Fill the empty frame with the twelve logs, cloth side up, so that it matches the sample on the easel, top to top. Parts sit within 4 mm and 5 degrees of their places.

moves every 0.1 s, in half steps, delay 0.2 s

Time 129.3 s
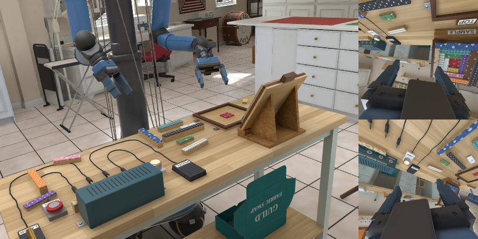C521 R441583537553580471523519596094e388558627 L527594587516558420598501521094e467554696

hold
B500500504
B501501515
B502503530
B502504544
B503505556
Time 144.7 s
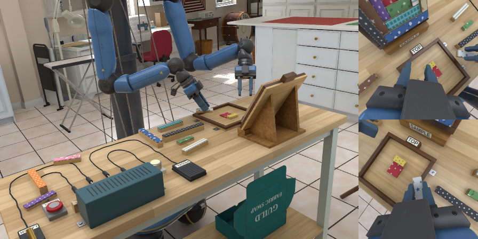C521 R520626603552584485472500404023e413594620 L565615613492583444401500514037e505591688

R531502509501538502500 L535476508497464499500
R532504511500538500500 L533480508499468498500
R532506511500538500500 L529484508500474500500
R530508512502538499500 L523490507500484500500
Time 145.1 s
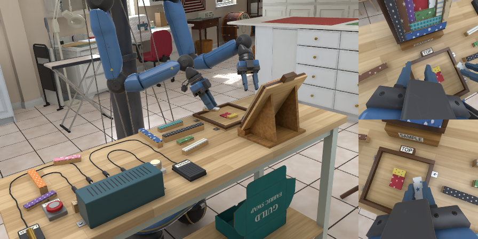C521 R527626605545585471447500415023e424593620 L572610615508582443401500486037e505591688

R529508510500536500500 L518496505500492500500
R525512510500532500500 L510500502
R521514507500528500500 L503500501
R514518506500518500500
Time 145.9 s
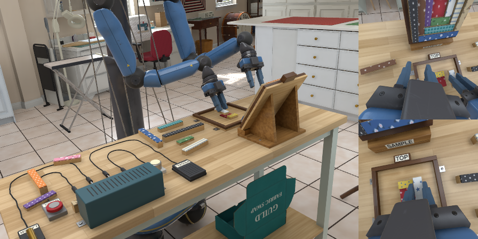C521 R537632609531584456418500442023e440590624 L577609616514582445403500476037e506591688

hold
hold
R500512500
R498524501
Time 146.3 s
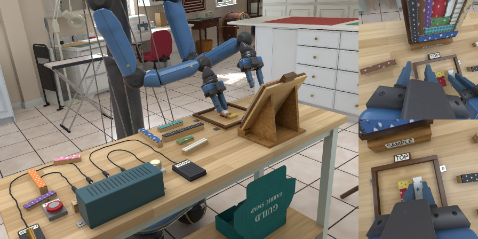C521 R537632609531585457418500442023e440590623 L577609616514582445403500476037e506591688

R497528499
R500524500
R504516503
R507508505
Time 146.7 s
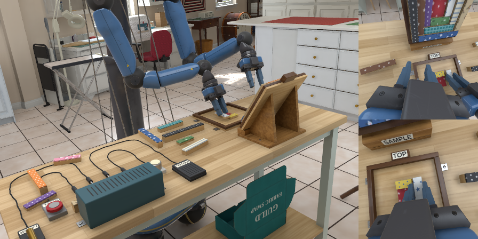C521 R537638609531585456418500442023e440590623 L577609616514582445403500476037e506591688

R504504505
R501504502500500500514
R500502500
hold
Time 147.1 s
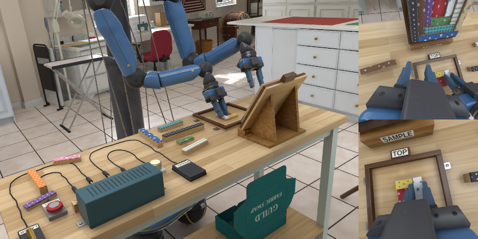C521 R538639609531584456418500442023e441590624 L577609616514582445403500476037e506591688

hold
hold
hold
hold
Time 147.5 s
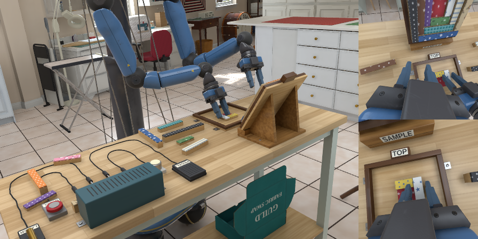C521 R538639609531585456418500442037e441590624 L577609616514582445403500476037e506591688

hold
R500484500
R496468497 L496500497500502500504
R481456483500504500500 L477506484500506500500
R458450465500508500500 L454512469500514500500
R439456447500512500500 L431514453500524500500
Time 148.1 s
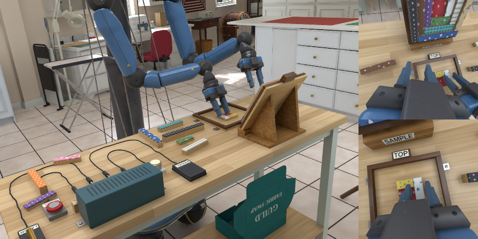C521 R537633608530585456418500443037e439590623 L575609615512582444403500478037e506591688

R426468434500516500500 L418516444500534500500
R421480429500520500500 L414520442500538500500
R421486429501522502500 L414522442500538500500
R421488429501520502500 L414520442500538500500
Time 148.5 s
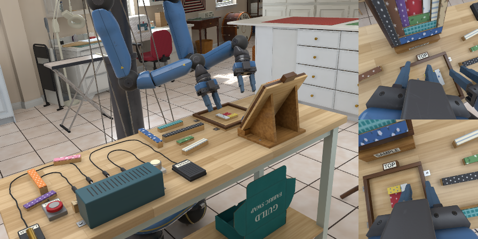C521 R523626597527585454413501451037e428593620 L561612605502582443400500497041e502591687

R419490428501520502500 L415520443500538500500
R419494428498520501500 L415520443500538500500
R420494430498520501500 L413520444500538500500
R420496430501520502500 L414518446500538500500
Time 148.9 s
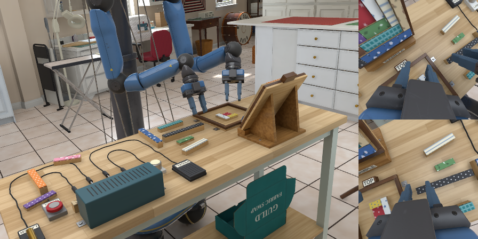C521 R506624581519586452406501465037e417594620 L542617593486583445403500526041e501591683

R420498430501520502500 L416520445500538500500
R420498430500520500500 L418520444500538500500
R420498430500522500500 L416522445500538500500
R420498430500522500500 L417522447500538500500
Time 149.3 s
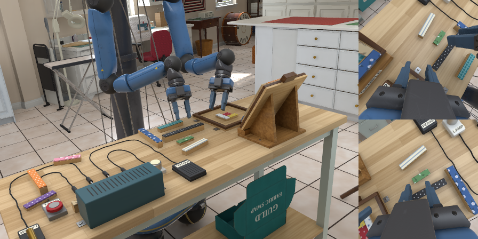C521 R486623564510586450402501481037e408593623 L520623579469583453417500555041e501589675

R419500428501520502500 L419522448500538500500
R419502428501520502500 L426522453500532500500
R422502431500520500500 L439520461500524500500
R430500438498518501500 L460516473500512500500
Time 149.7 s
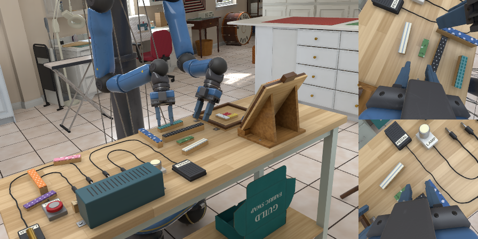C521 R467623549502587450400501497037e406593627 L503628568458583464435500576041e500585664

R440500449498514501500 L479510484500504500500
R458500463501510502500 L491504495
R473500475501508502500 L498500501
R487500486
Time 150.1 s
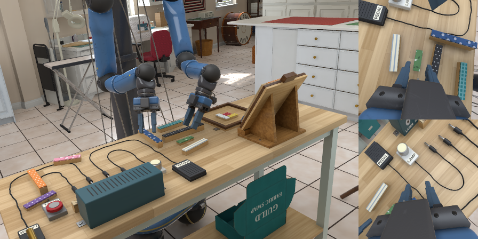C521 R454623538497587451400500508037e409593627 L496630563456583466440500580041e499583660

hold
hold
hold
L490514494
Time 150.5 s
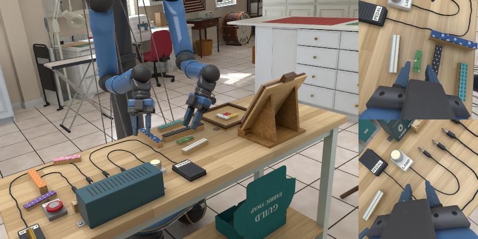C521 R453623536495587451400500510037e410593627 L496630564456583466440500580041e499583660

L481530485
L478536482
L478534482500502500500
L482528486
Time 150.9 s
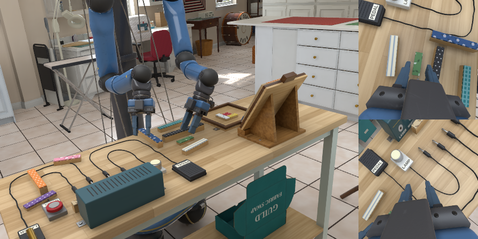C521 R453623536495587451400500510037e410593627 L493636561456583467440500580041e498582658

L489522492
L493514495
L496506497
L497502499
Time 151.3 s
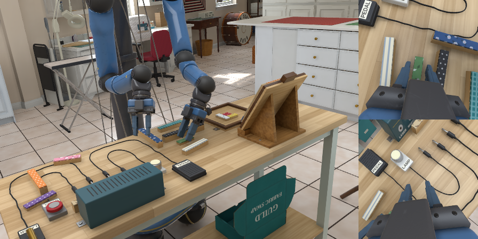C521 R453623536495587451400500510037e409593627 L490641559455583467440500580041e498581655

hold
L500500500500500500460
hold
hold
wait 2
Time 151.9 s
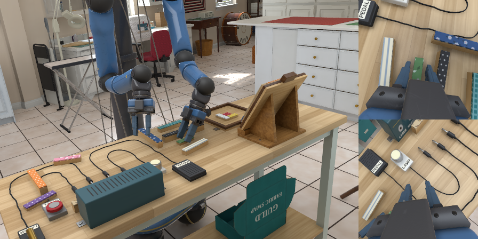C521 R453623536495587451400500510037e410593627 L490641559455583467440500580041e498581655

hold
hold
hold
hold
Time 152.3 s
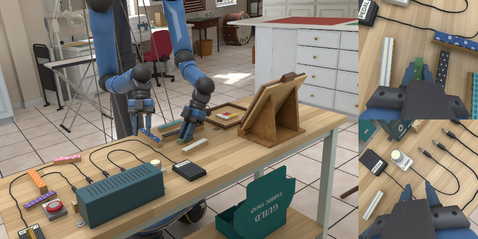C521 R453623536495587451400500510037e410593627 L490641559455583467440500580023e498581655

hold
R478502482500504500500 L500482500
R454504460500508500497 L502466504
R434504441500512500500 L511454519
R420504432500518500500 L524450540
R416504427500522500500 L536458560
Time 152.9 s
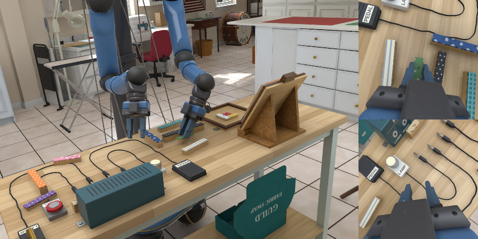C521 R444624528493587451401500515037e412593625 L491635560456583467440500580023e498582657

R416504427500522500500 L545468574
R413504426501520502500 L550478580
R413504426501520502500 L551484582
R415504426500522500500 L550490585500502500500
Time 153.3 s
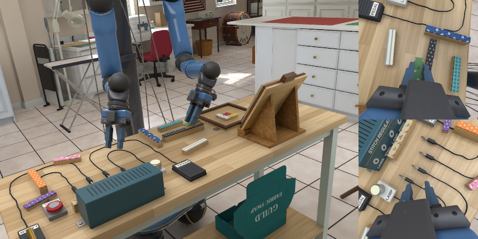C521 R425625512486587454405500530034e416593615 L501627575456583466440500580023e498587669

R416504427500522500500 L550492585
R416504427500522500500 L550496585
R415506426500522500500 L552498584503502501500
R415508426500520500500 L552502584
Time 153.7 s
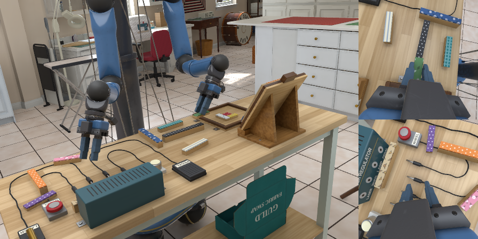C521 R404627494478588458412501547034e415591600 L513625596455583467441500581023e498591681

R419508428503520501500 L552506584500502500500
R427508436501518502500 L552510584500502500500
R440510445500514500500 L549514583
R462510463500508500500 L544518572
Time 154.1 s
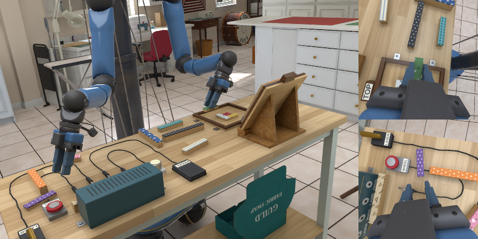C521 R388629481473588462418500558034e411586583 L524626612455583467442500581023e497592689

R481506480 L535524559
R492504493 L523524538
L511518519
L504510505
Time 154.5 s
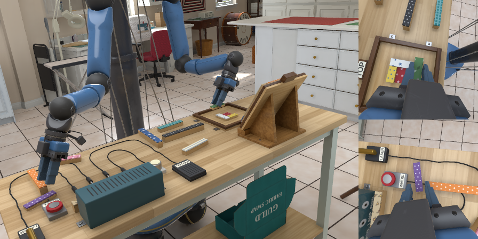C521 R382631475472588463420500560034e409582577 L531631624454583467442500581023e496593693

hold
L500500500500502500500
hold
L500498500500500500500
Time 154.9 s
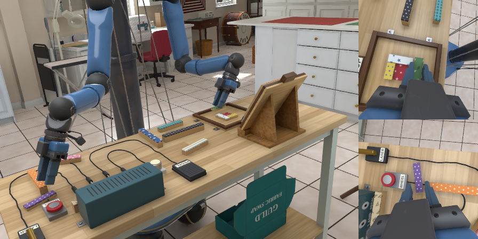C521 R382631475472588463420500560034e409582577 L532632625454583468442500582023e496593693

hold
R499500498500500500504 L500502500
R489510486500504500500 L500512500
R480520472499508498500 L500520500
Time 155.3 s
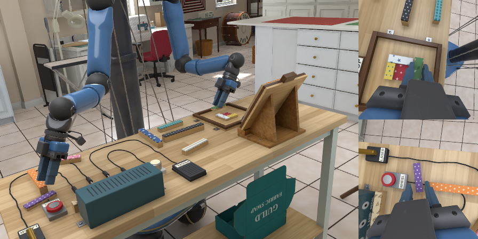C521 R382631475471588463421500561034e409582576 L532633625454583468442500582023e496593693

R479530470499508498500 L502524499
R483536475500506500500 L502524499
R487534482498504501500 L503518496
R489524487 L505510496
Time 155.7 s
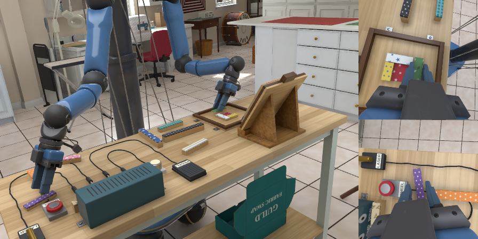C521 R378638469470588464424500565038e407578569 L532638624454583468442500582023e496593693

R493514495 L503504496
R496506497500500500500 L501504497
hold
hold
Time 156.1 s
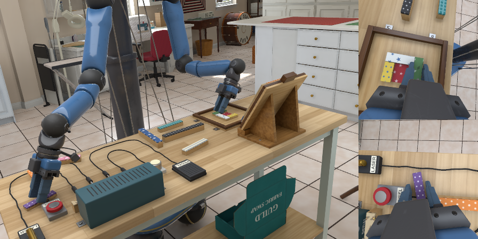C521 R376641468469588464424501565038e406576567 L532639624454583468442500582023e497593692

R500500500500500500462 L501498502500500500514
hold
hold
hold
hold
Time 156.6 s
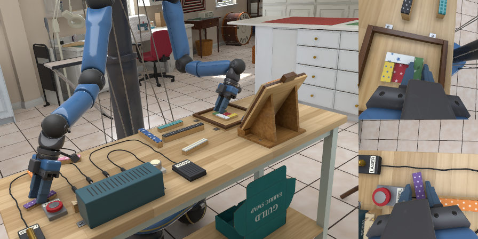C521 R376641468469588464424500565026e406576567 L533639624454583468442500582037e497593692

hold
hold
L500500500
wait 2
R500482500 L500484500
R504466503 L501470502
R520454519500498500500 L509466509500490500500
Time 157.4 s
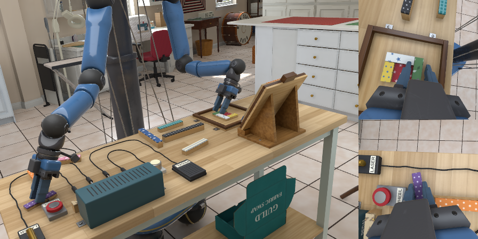C521 R376640467469588464424501565023e407576567 L533638624454583468442500582037e497593692

R540450536500496500500 L517466516500478500500
R559456554500492500500 L522472523498470501500
R572466567500486500500 L526478525498466501500
R580476573500484500500 L528482526500466500500
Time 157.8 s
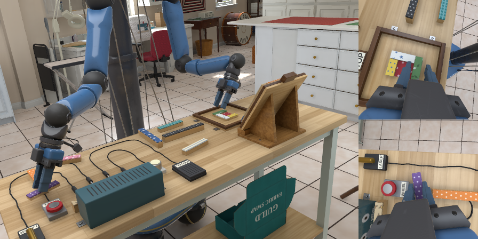C521 R385630474471588463422501563023e410582576 L536631627459583462431500573037e495593695

R581482572502482499500 L528484526500466500500
R581486572502480499500 L528486526500466500500
R581490572500480500500 L529486528500464500500
R582492574500482500500 L529486528500464500500
